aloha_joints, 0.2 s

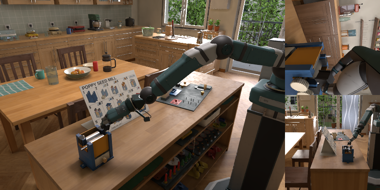R joints 40 68 62 -12 -47, 679 -531 976, 12 -67 -74, 98 -5 20, 9, tips 15 31 124, 15 64 125, 7 45 62. Torso joints 739. Base. Camera 1134 112 1474, -67 -62 -42, -68 73 1
[0.692, 1.186, 1.080, -0.210, -0.818, 0.09, 0.015, 0.031, 0.124, 0.015, 0.064, 0.125, 0.007, 0.045, 0.062, 0.739, 0.000, 0.000, 0.000]

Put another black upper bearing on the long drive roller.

[0.693, 1.198, 1.076, -0.220, -0.818, 0.00, 0.016, 0.041, 0.121, 0.017, 0.055, 0.123, 0.007, 0.045, 0.062, 0.739, 0.000, 0.000, -0.001]
